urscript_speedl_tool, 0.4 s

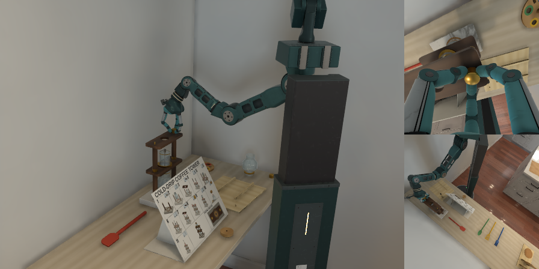R -115 763 2082, 0 100 0, 98 0 17, 18, tips 0 -16 149, 15 9 150, -16 9 150. Base. Camera 1094, 1 35 94, 100 -3 0

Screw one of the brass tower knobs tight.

speedl(in_tool([0.001, -0.001, 0.000, 0.01, 0.01, 0.31]), a=5)
rq_move(222)
set_thumb([0.000, -0.054, 0.030])
set_index([0.078, 0.044, 0.059])
set_middle([-0.078, 0.045, 0.059])
set_base([0.000, 0.000, 0.000])
